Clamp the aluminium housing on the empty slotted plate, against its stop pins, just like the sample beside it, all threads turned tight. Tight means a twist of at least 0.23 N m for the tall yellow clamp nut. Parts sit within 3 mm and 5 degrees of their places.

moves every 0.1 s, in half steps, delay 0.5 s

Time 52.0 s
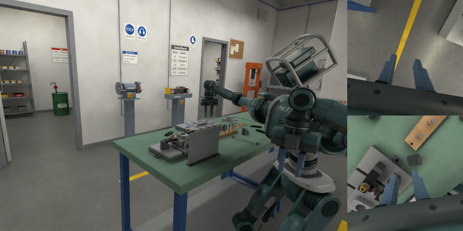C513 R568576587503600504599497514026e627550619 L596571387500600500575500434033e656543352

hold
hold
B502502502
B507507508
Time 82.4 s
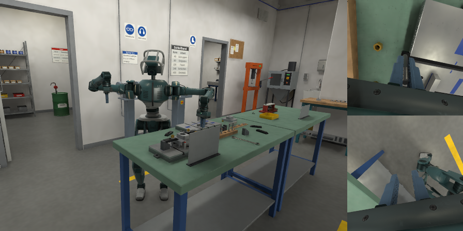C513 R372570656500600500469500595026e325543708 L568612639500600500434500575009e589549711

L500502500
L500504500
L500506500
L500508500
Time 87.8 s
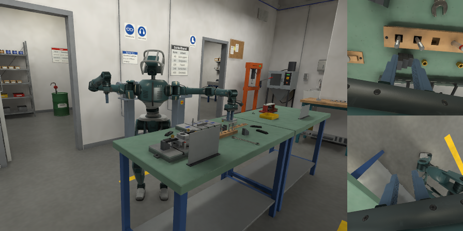C513 R371570656500600500469500595026e325543709 L626598649500600501419500441028e590547716

L500520500
L500542500
L499558502
L499560502
L499558502498500499500
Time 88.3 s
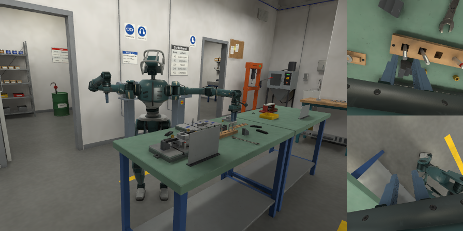C513 R371570656500600500469500595026e325543708 L631599648500600501425501433028e588546709

L498548499
L500528500
hold
hold
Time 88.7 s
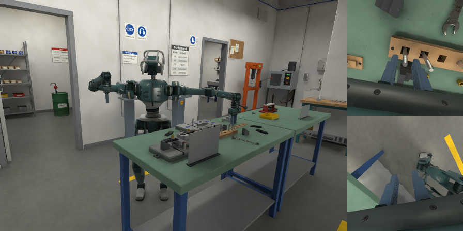C513 R372570656500600500469500595026e325543708 L631606648501600501425501434028e588549709

L498500499500500500472
hold
L500500500
hold
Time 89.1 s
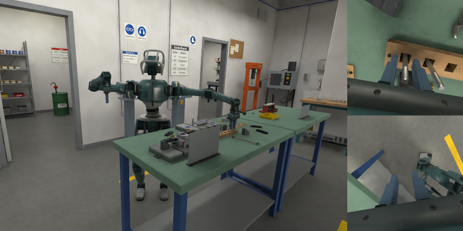C513 R372570656500600500469500595026e325543708 L631616648501600501425501434028e588552710

hold
hold
hold
hold
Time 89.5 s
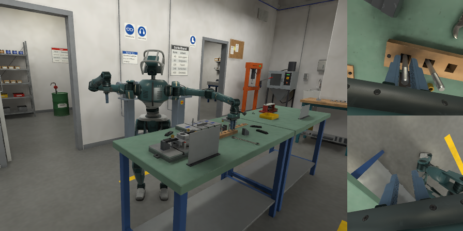C513 R371570656500600500469500595026e325543708 L631616648501600501425501434019e588552710

L500476500
L499450502500502500500
L492426504500514500500
L482418510500528500500
L468436520500550500500
L455464528500568500500
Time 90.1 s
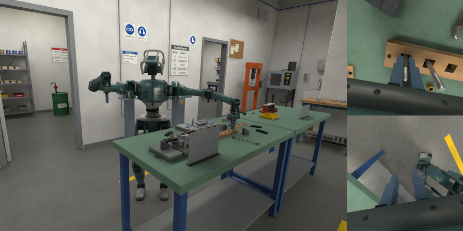C513 R372570656500600500469500595026e325543708 L631616648501600501425501434009e588552710

L449486531502580501500
L444496530501584503500
L444502530501584503500
L444502530500584500500
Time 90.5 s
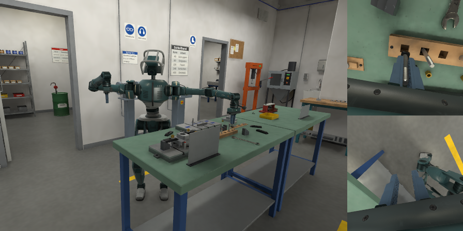C513 R372570656500600500469500595026e325543708 L629603649501600500419501441009e589548713

L444500530500584500500
L447502530501582503500
L454512527501574503500
L461526520500560500500
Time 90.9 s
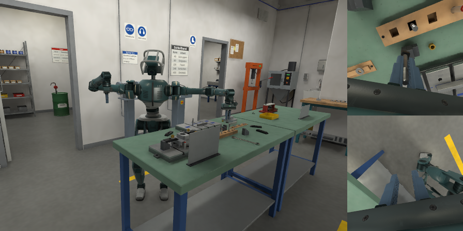C513 R372570656500600500469500595026e325543708 L620598655501600501401501485009e592548725

L475540512500536500500
L489544505502516501500
L497530501
hold
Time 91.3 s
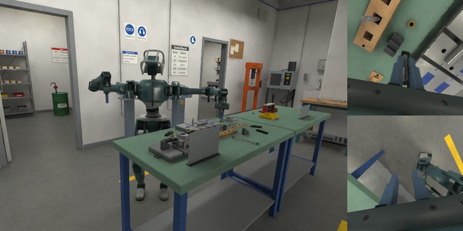C513 R371570656500600500469500595026e325543708 L607598662500600500414500551009e592549735

hold
hold
L499502502
L498506503
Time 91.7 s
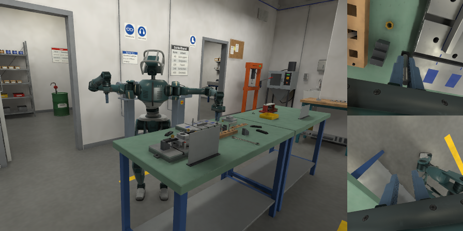C513 R371570656500600500469500595026e325543708 L601605665500600501433499574009e592550739

L498510503498500499500
L498510503
L498510503
L497510505
L497510505
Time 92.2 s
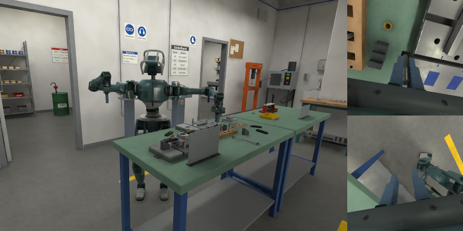C513 R372570656500600500469500595026e325543708 L601607665500600501433499575009e592550739

L497510505
L497510505
L497508505
L494502506
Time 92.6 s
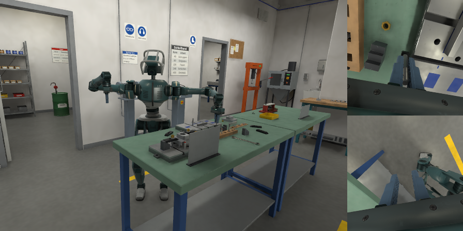C513 R372570656500600500469500595026e325543708 L601609666500600500433500575009e592550740

L493500507
L493500507
L500500500
hold
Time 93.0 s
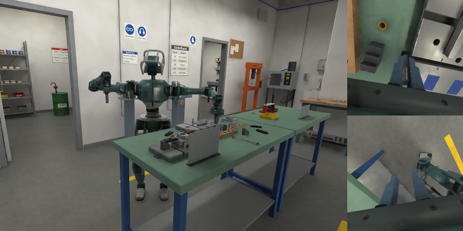C513 R372570656500600500469500595026e325543708 L600611667500600500433500575009e592550741

hold
hold
hold
hold
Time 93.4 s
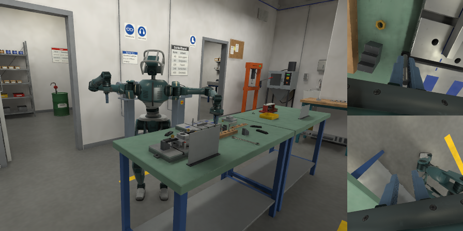C513 R372570656500600500469500595026e325543708 L599612668501600499433501575009e592550743

hold
L499502502
hold
L499504502
hold
L499504502
L499504502
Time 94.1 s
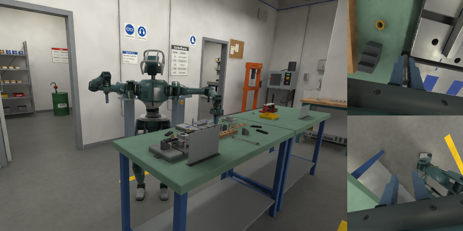C513 R372570656500600500469500595026e325543708 L599612668500600500433500575009e592550742

L499504502
L500502500
L500504500
L500506500
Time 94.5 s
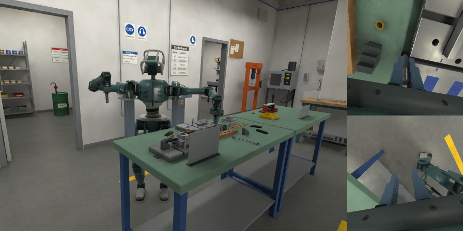C513 R372570656500600500469500595026e325543708 L599612668500600500433500575009e592550742

hold
L500500500
hold
hold
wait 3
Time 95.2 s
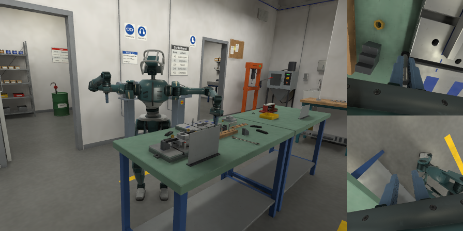C513 R371570656500600500469500595026e325543708 L599613668500600500433500575009e592550742

L491500511
L477500523
L467500536
L463500542
L460500546
L458500546
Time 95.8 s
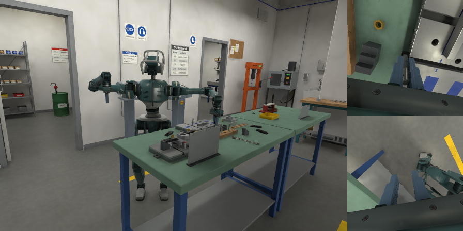C513 R371570656500600500469500595026e325543708 L599613668500600500433500575009e592550742

L458500546
L458500546
L458500546
L459502545e483500544
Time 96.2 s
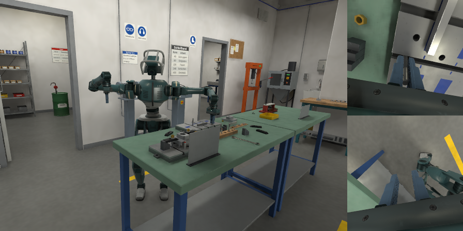C513 R372570656500600500469500595026e325543708 L592613676500600500433500575009e591549749

L463502542e482504541
L467502536
L480502523
hold
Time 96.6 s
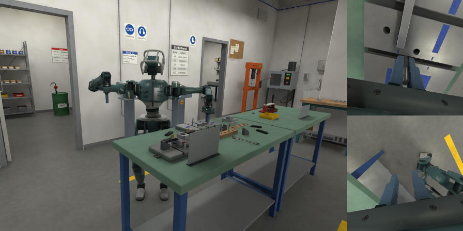C513 R372570656500600500469500595026e325543708 L583613686500600500433500575009e588548759

hold
hold
L502502501500500500515
hold
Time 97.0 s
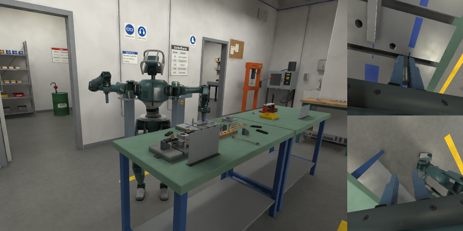C513 R371570656500600500469500595026e325543708 L576613694500600500433500575009e584548768

hold
hold
hold
hold
hold
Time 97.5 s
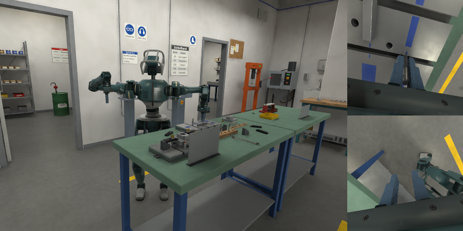C513 R371570656500600500469500595026e325543708 L575613695500600500433500575012e584548769

L500474500
L501448498
L505422492
L517410482500500500504e510508478
L537430458
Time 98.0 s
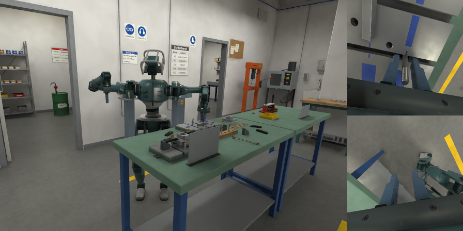C513 R371570656500600500469500595026e325543708 L575613695500600500433500575024e584548769

L558462433
L573490414
L578506407
L580512404
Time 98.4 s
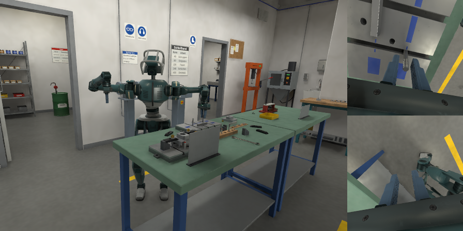C513 R371570656500600500469500595026e325543708 L576603694500600500433500575024e584548769

L582514405
L582514405
L582514405
L580512407
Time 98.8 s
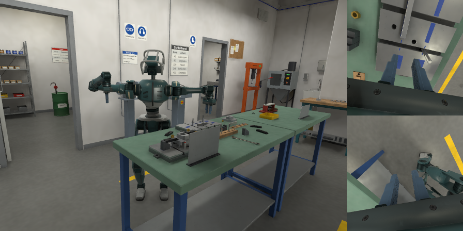C513 R372570656500600500469500595026e325543708 L587593681499600500433500575028e589548756

L577512412501502498500
L562512428e481498399
L543508449499500497500e481494427
L525502473
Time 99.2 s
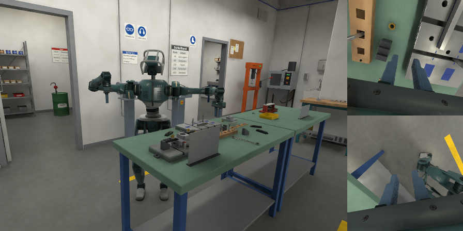C513 R372570656500600500469500595026e325543708 L603596661499600500433499575028e592549735

hold
hold
hold
L503522499
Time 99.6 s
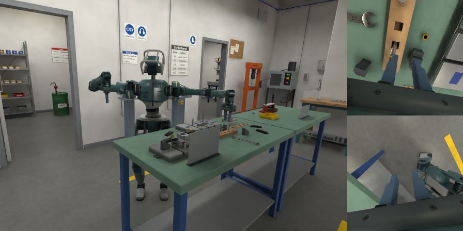C513 R372570656500600500469500595026e325543709 L618599643499600501434498575028e589550711

L503544499
L503558499
L502560501
L502556501
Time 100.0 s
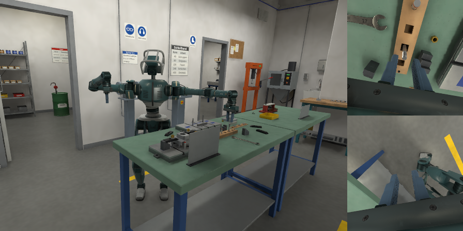C513 R372570656500600500469500595026e325543709 L621599640500600501434500575028e587550706

L502548501
L501530498
hold
L500500500
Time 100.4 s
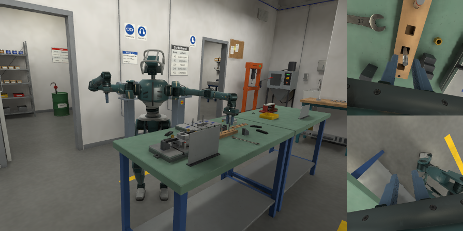C513 R372570656500600500469500595026e325543709 L621606640500600501434500575028e587552706

L501498503501498498472
hold
L500500500500500500500
hold
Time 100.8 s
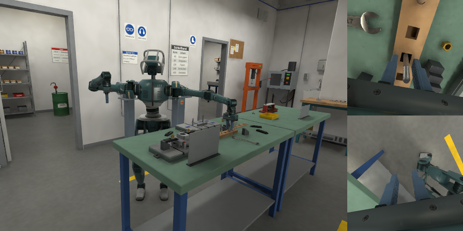C513 R372570656500600500469500595026e325543709 L622616640501600501434500575028e587555706

hold
hold
hold
hold
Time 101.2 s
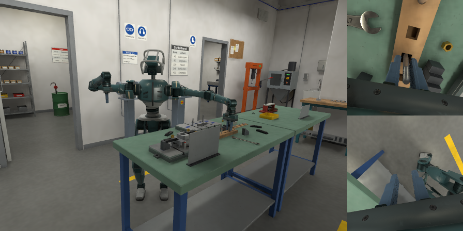C513 R372570656500600500469500595026e325543709 L622616640501600501433500574014e587555706

L500476500
L498450503
L486432517
L471434536
L452460562
L434490581
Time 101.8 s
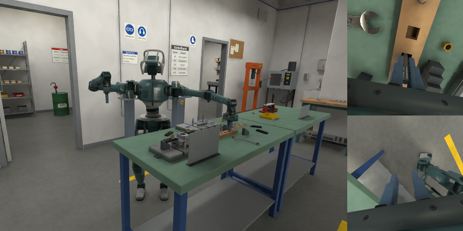C513 R371570656500600500469500595026e325543709 L622616640501600501433500575009e587555706

L427508589
L433512583
L452520559
L471526533
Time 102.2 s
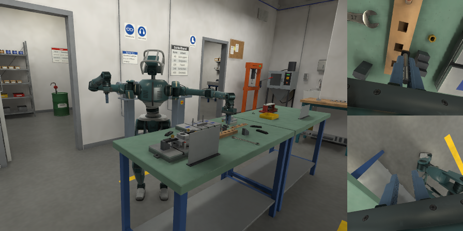C513 R371570656500600500469500595026e325543709 L618603645501600500433501575009e589551713

L487520513
hold
hold
L500500500
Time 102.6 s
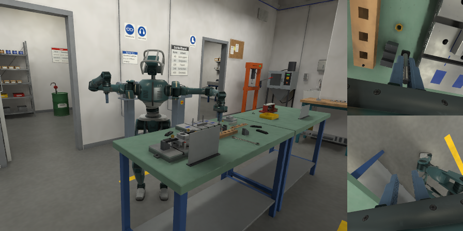C513 R371570656500600500469500595026e325543709 L604604663501600500433501575009e592549735

L499504502
L499508504
L498510506
L497510505
L497512505
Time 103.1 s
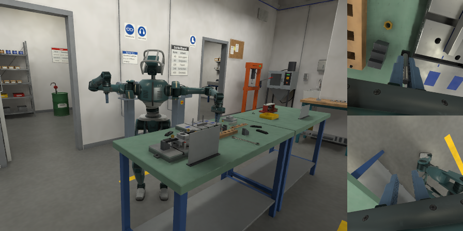C513 R372570656500600500469500595026e325543709 L602607665500600501433500574009e592548739

L498512506
L497510505
L495508504
L495508504
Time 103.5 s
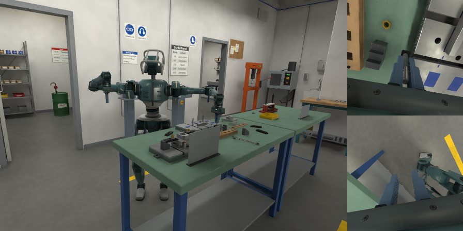C513 R372570656500600500469500595026e325543709 L601609666500600501433500575009e592548740

L496504507e501504510
L493500507e500504512
L493498507e501502510
L500500500
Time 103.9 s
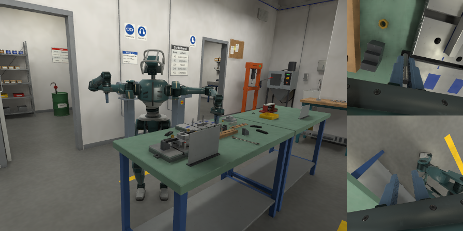C513 R372570656500600500469500595026e325543709 L600611667500600501433500575009e592548741

R499502502
hold
hold
hold
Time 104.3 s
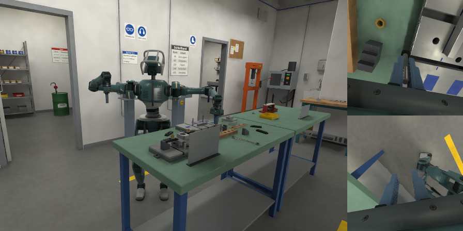C513 R372570656500600500469500595026e325543708 L600612668501600500433501574009e592549742

hold
hold
hold
L497502501
hold
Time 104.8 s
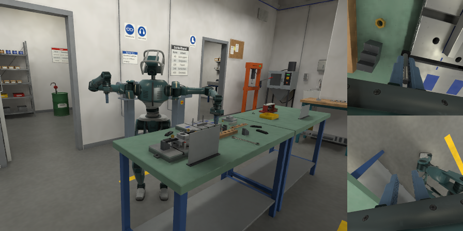C513 R372570656500600500469500595026e325543709 L600612668500600501433500574009e592549742

L499504502
L499504502
L499504502
L500504500
hold
L500506500
L500508500
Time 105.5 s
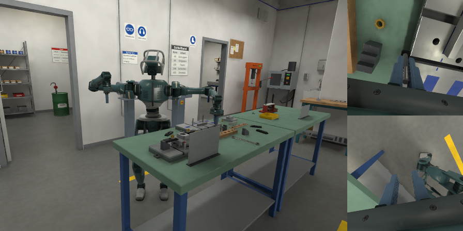C513 R372570656500600500469500595026e325543709 L600612668501600500433500575009e592549742

L500500500
hold
hold
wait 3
L488500514
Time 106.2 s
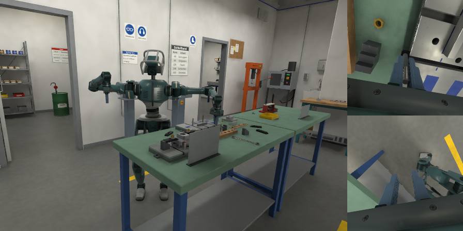C513 R372571656500600500469500595026e325543709 L599613668500600501433500575009e592549742

L474500528
L463500542
L458500546
L458500546
L463500542
L476500525
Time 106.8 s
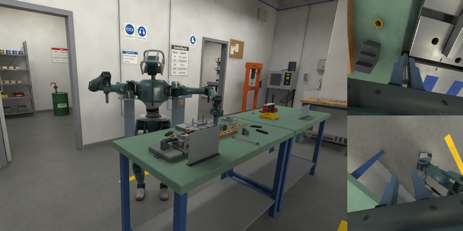C513 R372570656500600500469500595026e325543709 L599613669500600501433500575009e592548743

L492500509
hold
hold
L500500500500500500515
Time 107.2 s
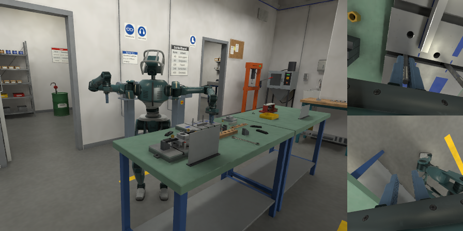C513 R372570656500600500469500595026e325543708 L591613677501600501433500575009e590546753

hold
hold
hold
hold
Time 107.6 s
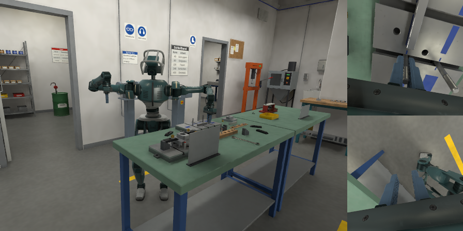C513 R372570656500600500469500595026e325543708 L587613682500600501433500574009e589545756

hold
hold
hold
L500476500
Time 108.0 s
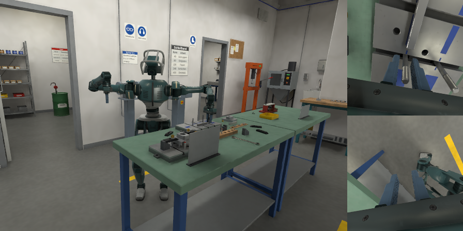C513 R372570656500600500469500595026e325543708 L587613682500600501433500574023e589545756

L503450499
L508424496498502499500
L518414488498502499528
L540436469495504497500
L563472448493506496500
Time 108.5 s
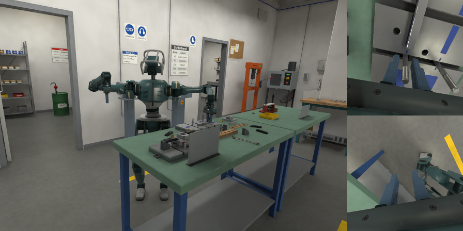C513 R372570656500600500469500595026e325543709 L587612682500600501433499574024e589545756

L582504434493506493500
L589524427491506492500
L585534429491506492500
L574540439491506492500
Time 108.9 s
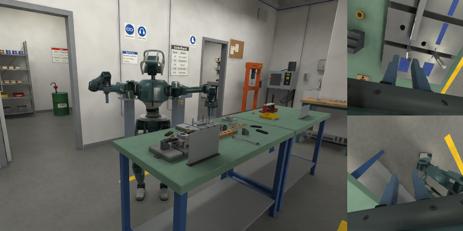C513 R371570656500600500469500595026e325543709 L590596680501600499434501575029e589545756

L548546460
L525546480496502495500
L509532494
hold
